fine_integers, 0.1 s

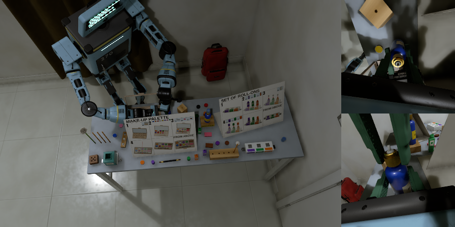R 596 37 68, 54 81 -21, 83 -56 0, 41. L 594 34 117, 0 0 -100, 54 -84 0, 34. Base. Camera 1279 -394 1605, -39 25 -89, 66 75 -7
59602,3743,6796,-18260,-9747,-14742,4144,59411,3356,11670,30141,8818,41,3358,0,0,0

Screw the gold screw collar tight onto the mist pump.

59617,3745,6813,-18277,-9757,-14741,3148,59404,3364,11653,27187,15733,44,3358,-17,-13,2
